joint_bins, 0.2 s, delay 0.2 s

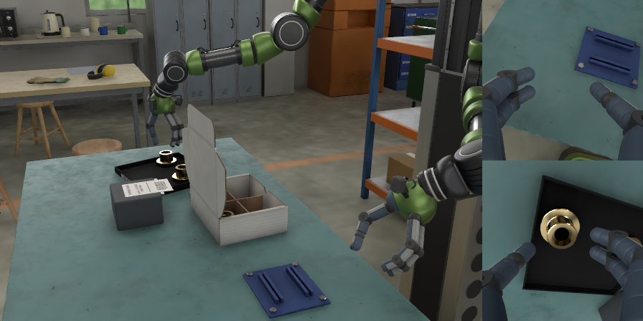R joints 20 31 49 -20 -52 -134, 645 -436 80, 0 15 -99, -56 82 12, 62, tips 0 -40 145, 12 39 147, -12 38 146. L joints 43 -9 92 59 -82 32, 478 387 99, 69 9 -71, 16 -99 4, 62, tips 0 40 145, 12 -39 147, -12 -39 147. Torso joints 816. Base. Camera 977 989 562, -35 -86 -36, -92 38 -1

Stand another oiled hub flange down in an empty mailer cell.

126 134 105 121 143 137 105 128 132 128 128 124 128 128 124 128 128 128 128 128 128 128 126 128 128 128 128 128 128 128 128 128 128 128 128 128
